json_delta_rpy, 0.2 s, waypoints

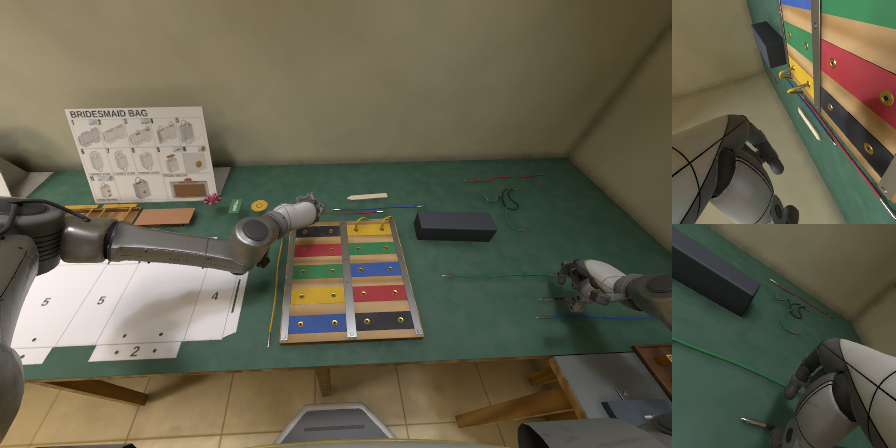R 399 -570 47, 4 -1 -100, 96 -28 4, 20, tips 16 25 122, 17 76 123, 7 47 80, -11 43 71. L 654 71 123, 92 12 -38, -12 99 0, 22, tips 15 -24 123, 17 -78 124, 7 -47 80, -11 -44 71. Base. Head -2 49. Camera 132 -5 629, 66 -3 -75, -4 -100 0

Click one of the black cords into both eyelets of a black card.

{"right": {"position": {"x": 0.6, "y": 1.5, "z": -10.3}, "rotation": {"roll": 0.0, "pitch": 0.0, "yaw": 0.3}, "grip": 0.13, "thumb": {"thumb_x": 1.0, "thumb_y": 5.0, "thumb_z": 0.0}, "index": {"index_x": 1.0, "index_y": -4.0, "index_z": 0.0}, "middle": {"middle_x": 0.0, "middle_y": 0.1, "middle_z": 0.0}, "ring": {"ring_x": 0.0, "ring_y": 0.0, "ring_z": 0.1}}, "left": {"position": {"x": -0.1, "y": 0.0, "z": 0.0}, "thumb": {"thumb_x": 0.9, "thumb_y": -0.7, "thumb_z": 0.1}, "index": {"index_x": 0.0, "index_y": -0.5, "index_z": 0.0}, "middle": {"middle_x": 0.0, "middle_y": -0.1, "middle_z": -0.7}, "ring": {"ring_x": 0.0, "ring_y": -0.2, "ring_z": -0.2}}}
